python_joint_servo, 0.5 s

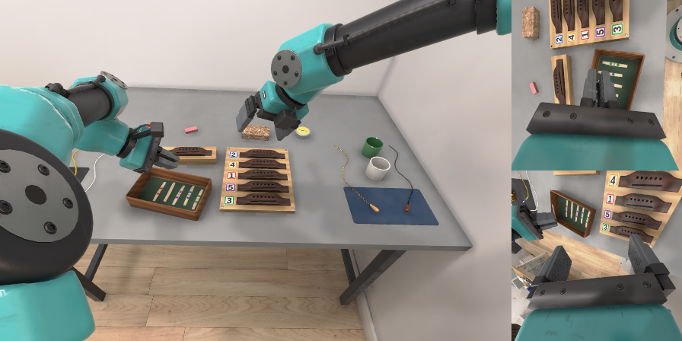R joints -17 30 101 -10 28 34, 665 -104 247, 36 35 -87, -14 -90 -42, 94. L joints -5 57 59 26 71 42, 753 99 141, -12 -70 -71, -74 54 -40, 7. Camera 275 122 583, 60 -33 -73, -45 -89 4
right.servo_j([-0.301, 0.531, 1.769, -0.167, 0.486, 0.589])
right.gripper.move(0.094)
left.servo_j([-0.088, 0.993, 1.028, 0.460, 1.244, 0.729])
left.gripper.move(0.007)

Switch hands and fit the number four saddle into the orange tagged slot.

left.servo_j([-0.071, 0.974, 1.079, 0.650, 1.199, 0.969])
left.gripper.move(0.000)
